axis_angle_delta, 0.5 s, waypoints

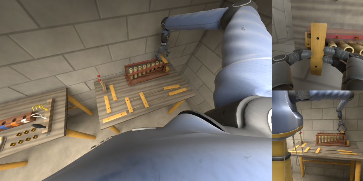R 869 -553 229, 2 -17 -99, -7 98 -17, 32, tips 0 -29 159, 15 26 159, -15 26 160. Base. Head -16 58. Camera 124 -28 926, 50 -14 -85, -28 -96 0

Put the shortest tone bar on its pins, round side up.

position: -0.1 0.1 -0.5; rotation: -0.87 -0.24 0.42 0.1; gripper: 1.8; thumb: 0.0 1.2 -0.6; index: 0.0 -0.8 -0.3; middle: 0.0 -0.7 -0.2
base: 0.0 0.0 0.0
